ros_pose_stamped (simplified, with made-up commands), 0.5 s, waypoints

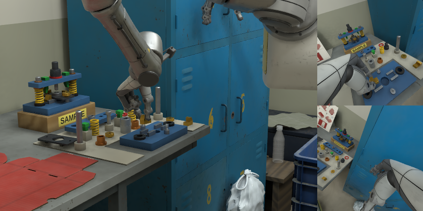R 287 -456 312, -11 12 -99, 94 -31 -14, 104, tips 9 -10 133, 25 112 135, 7 113 135, -11 113 131. L 457 -59 76, -22 -22 -95, -88 47 10, 3, tips 16 -37 134, 17 -64 135, 7 -48 68, -11 -47 60. Camera 89 1317 466, 22 -94 -25, -97 -23 -1
right_pose: {position: {x: 0.2874, y: -0.4563, z: 0.3116}, orientation: {x: -0.811, y: -0.580, z: 0.007, w: 0.081}}
right_gripper: {position: 0.1037}
right_thumb: {thumb_x: 0.0088, thumb_y: -0.0100, thumb_z: 0.1331}
right_index: {index_x: 0.0249, index_y: 0.1123, index_z: 0.1349}
right_middle: {middle_x: 0.0065, middle_y: 0.1127, middle_z: 0.1353}
right_ring: {ring_x: -0.0114, ring_y: 0.1131, ring_z: 0.1313}
left_pose: {position: {x: 0.4568, y: -0.0588, z: 0.0761}, orientation: {x: 0.512, y: -0.844, z: 0.037, w: 0.155}}
left_gripper: {position: 0.0028}
left_thumb: {thumb_x: 0.0164, thumb_y: -0.0375, thumb_z: 0.1339}
left_index: {index_x: 0.0170, index_y: -0.0645, index_z: 0.1351}
left_middle: {middle_x: 0.0071, middle_y: -0.0485, middle_z: 0.0679}
left_ring: {ring_x: -0.0107, ring_y: -0.0468, ring_z: 0.0602}

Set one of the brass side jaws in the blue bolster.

right_pose: {position: {x: 0.2876, y: -0.4557, z: 0.3119}, orientation: {x: -0.811, y: -0.580, z: 0.007, w: 0.080}}
left_pose: {position: {x: 0.4513, y: -0.0618, z: 0.0634}, orientation: {x: 0.572, y: -0.802, z: 0.033, w: 0.167}}
left_gripper: {position: 0.0000}
left_thumb: {thumb_x: 0.0172, thumb_y: -0.0501, thumb_z: 0.1298}
left_index: {index_x: 0.0191, index_y: -0.0514, index_z: 0.1306}
left_middle: {middle_x: 0.0071, middle_y: -0.0480, middle_z: 0.0683}
left_ring: {ring_x: -0.0107, ring_y: -0.0462, ring_z: 0.0603}
